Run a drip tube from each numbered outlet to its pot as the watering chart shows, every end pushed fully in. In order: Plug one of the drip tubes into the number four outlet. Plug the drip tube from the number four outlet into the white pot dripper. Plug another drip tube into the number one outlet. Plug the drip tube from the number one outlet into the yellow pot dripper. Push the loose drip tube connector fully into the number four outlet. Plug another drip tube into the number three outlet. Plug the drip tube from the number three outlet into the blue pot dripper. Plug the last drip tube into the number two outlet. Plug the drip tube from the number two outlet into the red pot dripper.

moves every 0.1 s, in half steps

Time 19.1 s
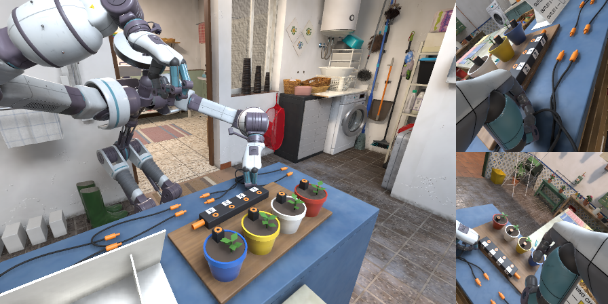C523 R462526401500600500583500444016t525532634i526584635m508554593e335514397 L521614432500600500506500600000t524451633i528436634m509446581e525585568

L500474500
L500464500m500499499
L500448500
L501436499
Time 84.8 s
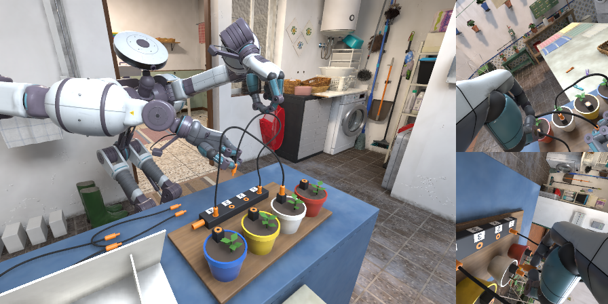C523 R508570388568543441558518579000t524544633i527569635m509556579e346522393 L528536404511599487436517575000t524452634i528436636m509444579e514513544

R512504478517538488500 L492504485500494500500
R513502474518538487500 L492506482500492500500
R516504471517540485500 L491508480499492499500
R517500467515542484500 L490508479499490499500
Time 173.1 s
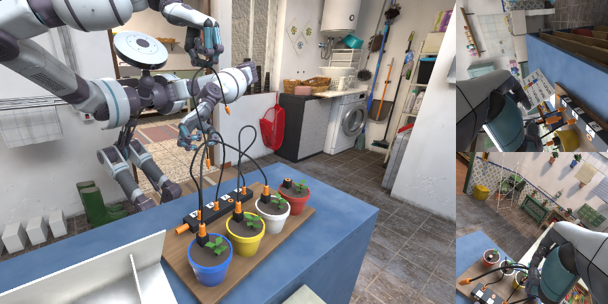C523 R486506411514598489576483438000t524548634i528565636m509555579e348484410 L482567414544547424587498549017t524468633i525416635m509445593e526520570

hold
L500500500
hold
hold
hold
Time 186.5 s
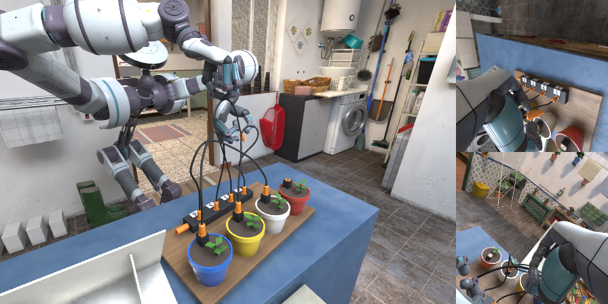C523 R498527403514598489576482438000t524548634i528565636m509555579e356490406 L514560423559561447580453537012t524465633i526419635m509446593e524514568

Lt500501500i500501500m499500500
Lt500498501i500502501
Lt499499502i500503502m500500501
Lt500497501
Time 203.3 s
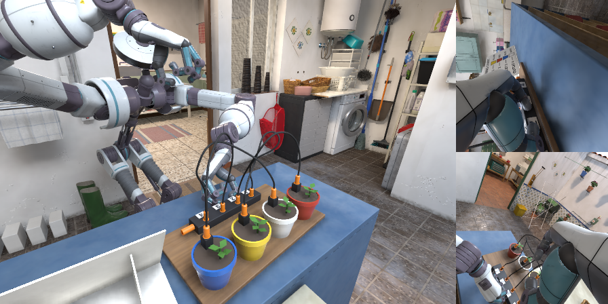C523 R469517409518598495595481476021t524529633i525587635m508554593e328508400 L501606398549565441577500564016t525468633i525417636m509446593e525559554

Lt492506502i499497501
L506496503
L495482517
L486462541i500500499
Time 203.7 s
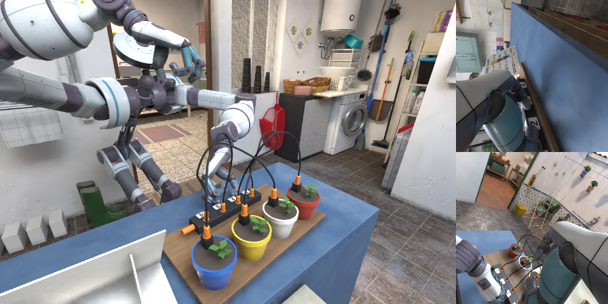C523 R469518409518598496595482476021t524529633i525587635m508554593e328508400 L501605399549565441577500564021t520472635i525414637m509446593e526559555

L476444566t498501500i500502499
L483434585t505496499
L494432594t506495498i500501499e523454580
L507434597
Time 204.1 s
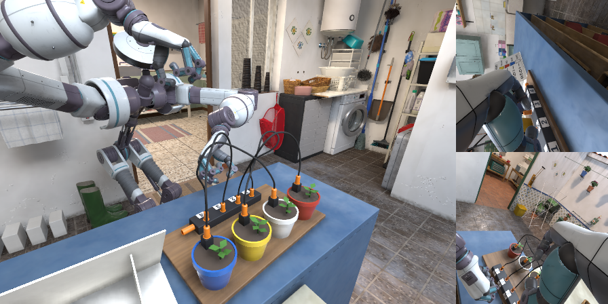C523 R469518409518598496595481476021t524529633i525587635m508554593e328508400 L498593414549564441577500564019t522470634i525416636m509446593e530553568

L511434596t502498499
L511436593
L508440587
L506450572e503462569
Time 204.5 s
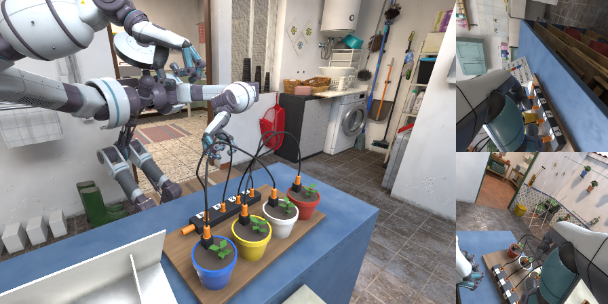C523 R469518409518598496595482476021t524529633i525587635m508554593e328508400 L500582431549564441577500564017t524468633i525416635m509446593e533545586

L503464552e501472551
L501478528
L500496511
hold
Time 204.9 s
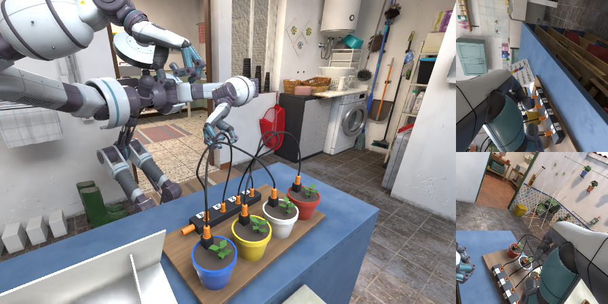C523 R469518409518598496595482476021t524529633i525587635m508554593e328508400 L500575440548565441577500564017t524468633i525416635m509446593e533542593

hold
hold
hold
hold
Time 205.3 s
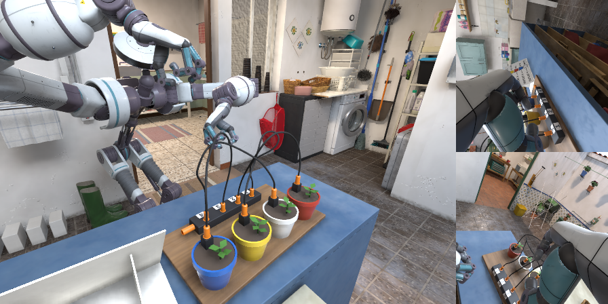C523 R469518409518598496595482476021t524529633i525587635m508554593e328508400 L500575440548565441577500564017t524468633i525416635m509446593e533542593

hold
hold
hold
hold
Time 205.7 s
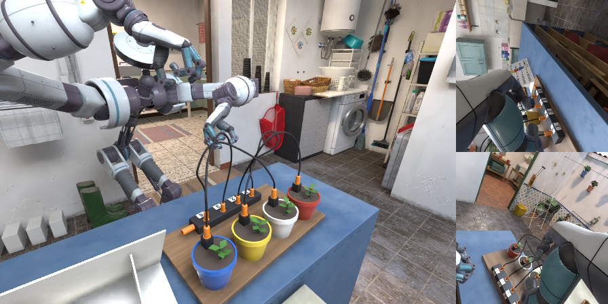C523 R469518409518598496595482476021t524529633i525587635m508554593e328508400 L500575440548565441577500564017t524468633i525416635m509446593e533542593

hold
hold
hold
hold
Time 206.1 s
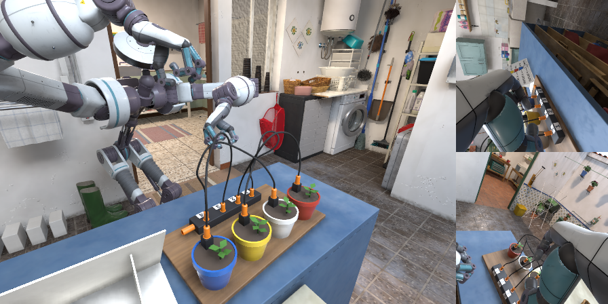C523 R469518409518598496595482476021t524529633i525587635m508554593e328508400 L500575440548565441577500564017t524468633i525416635m509446593e533542593

done
